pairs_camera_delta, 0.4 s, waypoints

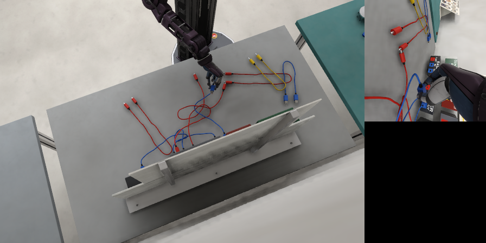R 136 -151 1220, -12 88 47, 98 18 -9, 5, tips 13 26 104, 13 50 105, 6 38 52, -8 36 47, -18 35 42. Base. Camera 2058, -2 -30 -95

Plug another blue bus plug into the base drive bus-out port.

position x=+0 y=+1 z=+0 rotation rx=+0.1 ry=+0.0 rz=+0.0 grip=-5 thumb thumb_x=+1 thumb_y=+11 thumb_z=-3 index index_x=+2 index_y=-11 index_z=-4 middle middle_x=+0 middle_y=+0 middle_z=+0 ring ring_x=+0 ring_y=-1 ring_z=+1 little little_x=+1 little_y=-1 little_z=+1 | base forward=-13 left=-84 turn_left=+12.5
